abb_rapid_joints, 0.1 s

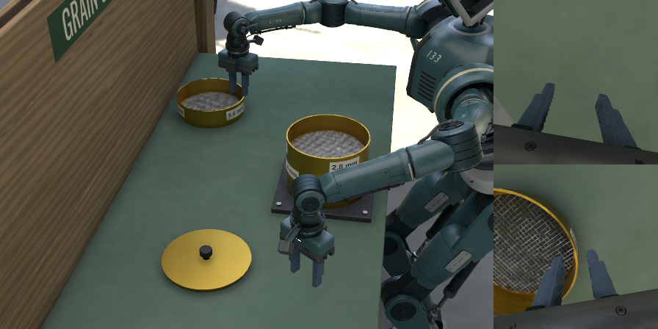R joints 91 24 -88 51 -91 92 -33, 617 -215 102, 0 0 -100, -87 50 0, 28. L joints -48 114 27 72 -67 74 -141, 446 559 86, 0 0 -100, 71 -71 0, 52. Torso joints 370. Base. Camera 508 1720 1156, 4 -83 -56, -100 -3 -2
T_ROB_R: MoveAbsJ [90.7,23.7,-88.0,51.1,-90.8,92.2,-32.7], vmax, fine, tool0;
T_ROB_R: g_MoveTo 28.3;
T_ROB_L: MoveAbsJ [-48.0,113.5,27.4,72.2,-67.1,74.1,-141.4], vmax, fine, tool0;
T_ROB_L: g_MoveTo 51.8;
Set_torso [369.6];
Set_base [0.0,0.0,0.0];

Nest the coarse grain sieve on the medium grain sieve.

T_ROB_R: MoveAbsJ [88.9,23.3,-88.4,50.4,-91.5,90.2,-33.0], vmax, fine, tool0;
T_ROB_L: MoveAbsJ [-48.1,113.6,27.5,72.1,-67.0,74.1,-141.4], vmax, fine, tool0;
Set_base [-0.1,-0.1,0.0];
